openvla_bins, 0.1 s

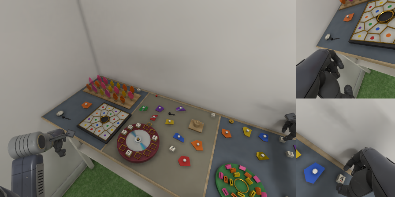R 642 168 655, 1 74 67, 46 -60 66, 20, tips 15 23 125, 15 71 125, 6 44 74, -10 40 66, -22 39 60. L -374 217 629, 2 75 66, 38 61 -70, 25, tips 16 -19 106, 16 -75 107, 6 -44 74, -10 -40 66, -21 -39 60. Base. Camera 1412, -2 -75 -66

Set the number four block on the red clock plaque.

131 129 128 128 128 128 52 128 128 128 128 128 128 128 128 128 128 128 128 128 128 128 128 128 128 128 128 128 68 128 128 128 128 128 128 128 128 128 128 128 128 128 128 128 128 128 128
